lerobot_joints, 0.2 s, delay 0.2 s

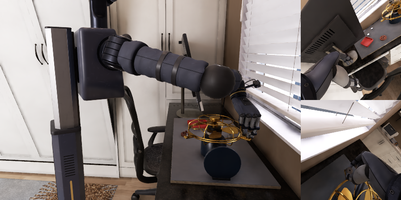R joints 67 56 -76 97 52 -115 138, 527 -408 144, 0 -1 -100, -21 -98 0, 10, tips 13 29 124, 15 63 125, 7 45 62, -10 43 56, -22 42 51. L joints 91 98 -73 134 97 -66 8, 410 322 325, 0 0 -100, -87 49 0, 56, tips 15 -11 125, 24 -82 125, 6 -82 125, -10 -40 66, -22 -39 59. Torso joints 712. Base. Camera -117 -932 454, 41 88 -23, 91 -42 -2
{"right_j1.pos": 67.4, "right_j2.pos": 55.9, "right_j3.pos": -76.2, "right_j4.pos": 97.4, "right_j5.pos": 52.1, "right_j6.pos": -114.6, "right_j7.pos": 138.4, "right_grip.pos": 10, "right_thumb_x.pos": 13.3, "right_thumb_y.pos": 29.4, "right_thumb_z.pos": 124.2, "right_index_x.pos": 15.2, "right_index_y.pos": 62.7, "right_index_z.pos": 125.2, "right_middle_x.pos": 6.6, "right_middle_y.pos": 45.2, "right_middle_z.pos": 62.2, "right_ring_x.pos": -10.4, "right_ring_y.pos": 43.3, "right_ring_z.pos": 55.7, "right_little_x.pos": -21.9, "right_little_y.pos": 41.8, "right_little_z.pos": 51.3, "left_j1.pos": 91.1, "left_j2.pos": 97.6, "left_j3.pos": -72.5, "left_j4.pos": 133.8, "left_j5.pos": 97.0, "left_j6.pos": -65.7, "left_j7.pos": 8.4, "left_grip.pos": 59, "left_thumb_x.pos": 14.7, "left_thumb_y.pos": -10.8, "left_thumb_z.pos": 124.7, "left_index_x.pos": 23.9, "left_index_y.pos": -81.9, "left_index_z.pos": 125.5, "left_middle_x.pos": 6.0, "left_middle_y.pos": -82.2, "left_middle_z.pos": 125.3, "left_ring_x.pos": -9.7, "left_ring_y.pos": -40.2, "left_ring_z.pos": 65.7, "left_little_x.pos": -21.7, "left_little_y.pos": -39.3, "left_little_z.pos": 59.2, "t1.pos": 712.2, "forward.pos": 0.0, "left.pos": 0.0, "turn_left.pos": 0.0}

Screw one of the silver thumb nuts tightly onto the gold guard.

{"right_j1.pos": 67.5, "right_j2.pos": 55.7, "right_j3.pos": -76.2, "right_j4.pos": 96.9, "right_j5.pos": 52.1, "right_j6.pos": -114.6, "right_j7.pos": 138.1, "right_grip.pos": 7, "right_thumb_x.pos": 13.7, "right_thumb_y.pos": 29.1, "right_thumb_z.pos": 124.5, "right_index_x.pos": 15.2, "right_index_y.pos": 63.7, "right_index_z.pos": 125.3, "right_middle_x.pos": 6.5, "right_middle_y.pos": 44.5, "right_middle_z.pos": 63.0, "right_ring_x.pos": -10.6, "right_ring_y.pos": 43.6, "right_ring_z.pos": 55.4, "right_little_x.pos": -21.1, "right_little_y.pos": 40.9, "right_little_z.pos": 52.2, "left_j1.pos": 91.0, "left_j2.pos": 97.5, "left_j3.pos": -72.5, "left_j4.pos": 133.8, "left_j5.pos": 96.9, "left_j6.pos": -65.8, "left_j7.pos": 8.6, "left_grip.pos": 59, "left_thumb_x.pos": 14.8, "left_thumb_y.pos": -10.4, "left_thumb_z.pos": 124.7, "left_index_x.pos": 23.9, "left_index_y.pos": -81.8, "left_index_z.pos": 125.5, "left_middle_x.pos": 6.0, "left_middle_y.pos": -82.1, "left_middle_z.pos": 125.3, "left_ring_x.pos": -9.7, "left_ring_y.pos": -40.1, "left_ring_z.pos": 65.7, "left_little_x.pos": -21.4, "left_little_y.pos": -39.2, "left_little_z.pos": 59.0, "t1.pos": 712.3, "forward.pos": 0.1, "left.pos": 0.0, "turn_left.pos": 0.0}
